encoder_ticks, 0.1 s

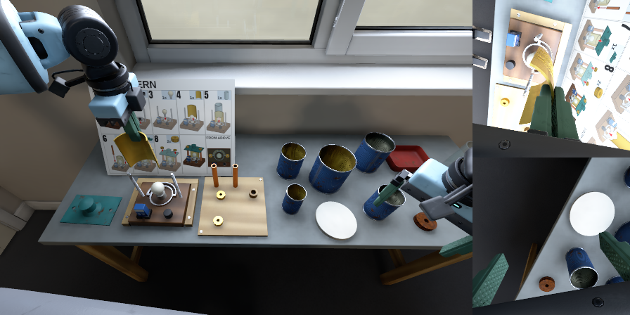R joints 118 69 -89 130 -91 90 -74, 393 -296 205, 1 0 -100, 70 71 1, 110. L joints 136 48 -108 99 100 -84 -36, 526 274 243, 0 1 -100, 99 10 0, 3. Torso joints 384. Base. Head 6 50. Camera 199 8 582, 64 7 -77, 11 -99 0
3388,2831,1033,3527,1018,3069,1206,110,3600,2599,818,3179,3191,1092,1643,3,384,0,0,2048,2118,2616

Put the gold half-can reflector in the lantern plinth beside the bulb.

3389,2831,1033,3527,1018,3069,1206,110,3578,2581,788,3185,3173,1143,1662,0,384,0,0,2048,2118,2616
